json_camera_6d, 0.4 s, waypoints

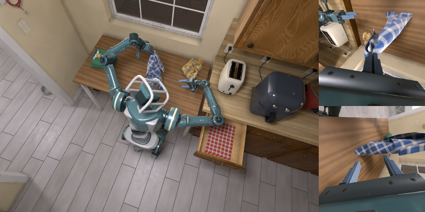R 190 -187 1459, -82 -6 56, -46 -52 -73, 66. L -54 -391 1269, 53 18 83, -76 -34 56, 3. Base. Camera 2278, 2 -42 -91
{"right": {"position": [0.190, -0.187, 1.459], "rotation": [-0.337, 0.855, -0.395, -0.457, -0.515, -0.725], "gripper": 0.066}, "left": {"position": [-0.054, -0.391, 1.269], "rotation": [-0.382, 0.924, 0.037, -0.760, -0.336, 0.556], "gripper": 0.003}, "base": [0.000, 0.000, 0.000]}

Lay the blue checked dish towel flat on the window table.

{"right": {"position": [0.183, -0.184, 1.457], "rotation": [-0.332, 0.856, -0.397, -0.427, -0.512, -0.746], "gripper": 0.066}, "left": {"position": [-0.062, -0.403, 1.258], "rotation": [-0.337, 0.940, 0.044, -0.765, -0.301, 0.569], "gripper": 0.006}, "base": [0.000, 0.000, -0.001]}
